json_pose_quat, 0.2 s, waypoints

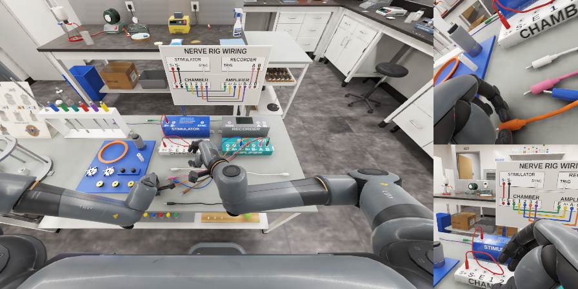R 426 89 211, 25 62 -75, 96 -5 28, 27, tips 17 25 123, 26 69 124, 6 69 125, -13 40 66. L 389 271 0, -1 0 -100, -87 -49 1, 0, tips 17 -33 107, 25 -56 108, 6 -44 65, -13 -41 58. Base. Head 0 52. Camera 125 0 663, 62 0 -79, 0 -100 0
{"right": {"position": [0.426, 0.089, 0.211], "rotation": [0.132, -0.645, -0.676, -0.331], "gripper": 0.027, "thumb": [0.017, 0.025, 0.123], "index": [0.026, 0.069, 0.124], "middle": [0.006, 0.069, 0.125], "ring": [-0.013, 0.040, 0.066]}, "left": {"position": [0.389, 0.271, 0.000], "rotation": [0.003, 0.863, -0.506, -0.007], "gripper": 0.000, "thumb": [0.017, -0.033, 0.107], "index": [0.025, -0.056, 0.108], "middle": [0.006, -0.044, 0.065], "ring": [-0.013, -0.041, 0.058]}, "base": [0.000, 0.000, 0.000], "head": [0.000, 0.907]}

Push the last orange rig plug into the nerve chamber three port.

{"right": {"gripper": 0.028, "thumb": [0.017, 0.024, 0.123], "index": [0.025, 0.069, 0.124], "middle": [0.006, 0.068, 0.124]}, "left": {"position": [0.397, 0.269, 0.027], "rotation": [0.003, 0.865, -0.502, -0.007], "thumb": [0.018, -0.043, 0.103], "index": [0.024, -0.047, 0.104], "middle": [0.006, -0.045, 0.064]}, "head": [0.004, 0.906]}
